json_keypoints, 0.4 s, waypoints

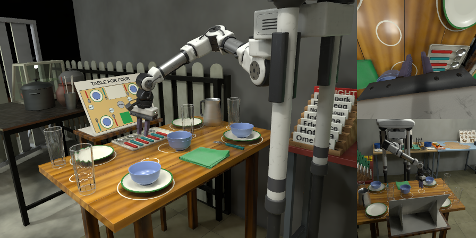R 732 176 846, 16 5 -99, 92 34 17, 24. Base. Camera -231 838 1216, 71 -65 -27, -68 -73 -5
{"arm": {"points": [712.4, 170.7, 964.0, 711.8, 168.7, 842.0, 752.6, 183.9, 849.5]}, "base": [0.0, 0.0, 0.000]}

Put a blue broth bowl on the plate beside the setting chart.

{"arm": {"points": [739.8, 80.7, 971.3, 695.1, 53.8, 861.0, 731.5, 76.0, 849.7]}, "base": [0.0, 0.1, 0.000]}
